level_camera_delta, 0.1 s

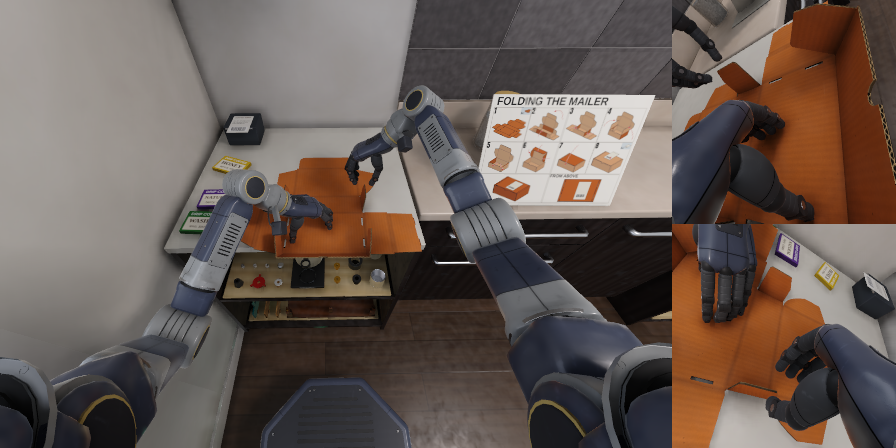R 77 466 540, 0 100 -6, -97 2 22, 30, tips 15 24 124, 21 69 125, 4 69 125, -12 70 122, -28 72 109. L -68 538 411, 2 100 2, -89 2 -45, 93, tips 15 7 124, 21 -100 125, 4 -101 125, -12 -101 122, -28 -100 104. Base. Camera 554, 0 77 63, 100 0 0

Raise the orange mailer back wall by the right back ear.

R502525500500500500490t500505500i500496500m500495500r500495500l500495500 L500517500498500502485t496486502i500500500m498501502r500500500l500500500 B500500500
